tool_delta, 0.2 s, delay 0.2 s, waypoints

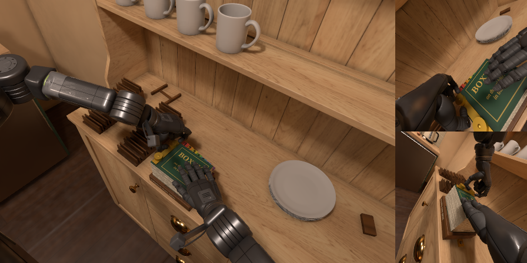R 12 662 309, -9 96 26, -34 -28 90, 30, tips 56 104 74, 27 144 97, 4 154 101, -18 144 98, -40 123 85. L -56 615 471, -1 100 1, -86 0 -50, 20, tips 17 -23 106, 17 -71 107, 6 -43 74, -10 -41 64, -21 -40 59. Base. Camera 726, 2 76 65, 100 -3 0

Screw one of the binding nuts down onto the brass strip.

R501494511508501500485t501500500i500498502m502479518r501498502l500500500 L500500500500500402501i500500501m500500500r500500501l500500500 B500500500
